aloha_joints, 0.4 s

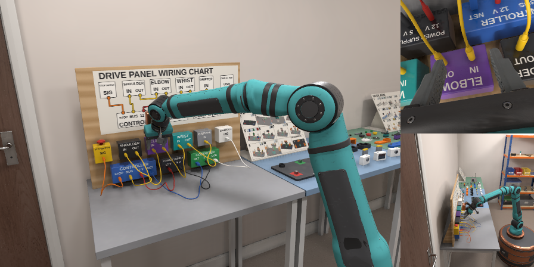R joints -42 13 86 -23 51 40, 734 518 188, 58 12 -80, -21 98 0, 58. Camera -416 562 517, 95 -20 -24, -22 -98 -4
[-0.734, 0.227, 1.494, -0.398, 0.882, 0.693, 0.53]

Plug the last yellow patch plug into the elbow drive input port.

[-0.774, 0.025, 1.719, -0.624, 0.747, 0.885, 0.55]
